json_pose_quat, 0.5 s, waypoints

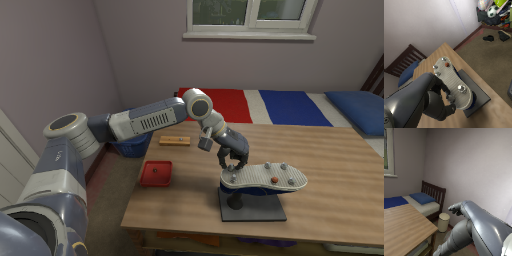R 301 -501 374, 61 8 -79, 60 -70 39, 96, tips 15 -12 123, 21 106 124, 4 106 125, -13 107 122, -28 104 102. L 492 52 192, 0 1 -100, -28 96 1, 13, tips 15 -27 125, 15 -67 126, 7 -43 67, -10 -41 61, -22 -40 54. Base. Head 22 39. Camera 112 31 637, 72 29 -63, 37 -93 0
{"right": {"position": [0.301, -0.501, 0.374], "rotation": [0.091, 0.867, 0.377, 0.313], "gripper": 0.096, "thumb": [0.015, -0.012, 0.123], "index": [0.021, 0.106, 0.124], "middle": [0.004, 0.106, 0.125], "ring": [-0.013, 0.107, 0.122], "little": [-0.028, 0.104, 0.102]}, "left": {"position": [0.492, 0.052, 0.192], "rotation": [0.002, -0.141, 0.990, 0.004], "gripper": 0.013, "thumb": [0.015, -0.027, 0.125], "index": [0.015, -0.067, 0.126], "middle": [0.007, -0.043, 0.067], "ring": [-0.010, -0.041, 0.061], "little": [-0.022, -0.040, 0.054]}, "base": [0.000, 0.000, 0.000], "head": [0.378, 0.683]}

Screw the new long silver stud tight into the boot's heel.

{"right": {"position": [0.302, -0.502, 0.374]}, "left": {"position": [0.491, 0.051, 0.192], "rotation": [0.000, -0.534, 0.845, 0.000], "middle": [0.007, -0.043, 0.072], "ring": [-0.010, -0.041, 0.065], "little": [-0.020, -0.039, 0.059]}}
